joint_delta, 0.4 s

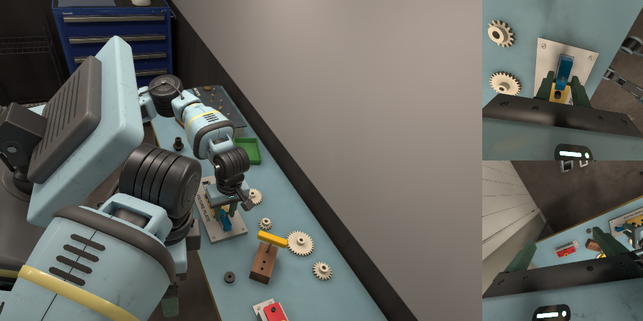R joints 4 138 69 105 -42 102 -120, 378 -210 308, 0 0 -100, 0 100 0, 110. L joints 138 23 -102 92 -76 84 -10, 531 82 51, 0 0 -100, -98 -22 0, 33. Torso joints 332. Base. Camera 390 -459 777, 22 71 -67, 98 -19 11

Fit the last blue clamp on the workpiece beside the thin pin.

L537592510550519537551503 B500500500
